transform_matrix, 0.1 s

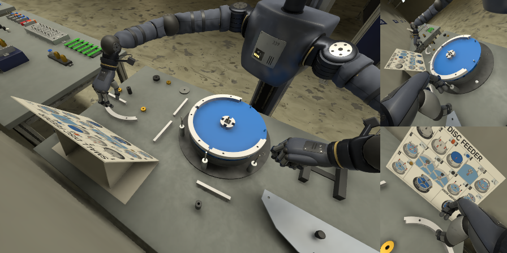R 738 -282 104, -1 1 -100, 90 43 0, 31, tips 15 24 124, 24 71 126, 6 70 126, -10 40 66, -22 39 60. L 441 350 173, 0 0 -100, -26 97 0, 32, tips 15 -23 124, 24 -70 125, 6 -70 125, -10 -40 66, -22 -40 59. Base. Camera 812 346 641, -38 -47 -80, -79 61 1
right matrix: -0.434 0.901 -0.006 0.738 0.901 0.434 0.009 -0.282 0.010 -0.001 -1.000 0.104; gripper: 0.031; thumb: 0.015 0.024 0.124; index: 0.024 0.071 0.126; middle: 0.006 0.070 0.126; ring: -0.010 0.040 0.066; little: -0.022 0.039 0.060
left matrix: -0.966 -0.257 -0.001 0.441 -0.257 0.966 -0.001 0.350 0.002 -0.001 -1.000 0.173; gripper: 0.032; thumb: 0.015 -0.023 0.124; index: 0.024 -0.070 0.125; middle: 0.006 -0.070 0.125; ring: -0.010 -0.040 0.066; little: -0.022 -0.040 0.059
base: 0.000 0.000 0.000

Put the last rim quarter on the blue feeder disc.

right matrix: -0.362 0.932 0.000 0.758 0.932 0.362 -0.002 -0.293 -0.002 -0.001 -1.000 0.072; little: -0.021 0.039 0.060
left matrix: -0.966 -0.257 -0.002 0.441 -0.257 0.966 -0.002 0.350 0.002 -0.001 -1.000 0.173; thumb: 0.015 -0.024 0.124; index: 0.024 -0.069 0.125; middle: 0.006 -0.070 0.124
